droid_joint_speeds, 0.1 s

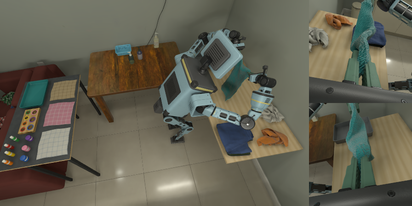R joints 116 39 -41 99 120 -79 159, 475 -96 1236, 2 88 -48, 100 -1 2, 4. L joints 134 47 -70 98 138 -65 148, 477 88 1232, 0 -88 -48, -100 0 0, 7. Torso joints 376. Base. Camera -370 -883 2207, 5 55 -83, 99 -15 -4

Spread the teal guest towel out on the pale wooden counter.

[0.03, -0.03, -0.01, -0.06, 0.01, -0.05, -0.02, 1.00, -0.03, 0.01, 0.03, 0.00, 0.03, 0.03, -0.03, 0.94, 0.000, 0.000, 0.000, 0.00]
